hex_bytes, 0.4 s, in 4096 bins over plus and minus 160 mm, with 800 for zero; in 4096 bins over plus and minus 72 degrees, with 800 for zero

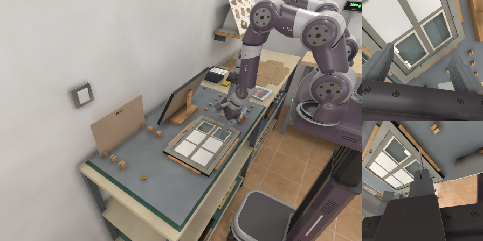R 269 601 977, -29 89 -34, 86 40 32, 1. L 196 621 797, -27 91 31, -21 -37 91, 92. Base. Camera 758, 0 62 79, 100 0 0

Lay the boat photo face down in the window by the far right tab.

6956E784A86379B4CCFF3600A0A76C5BF6A6ABC045800800800
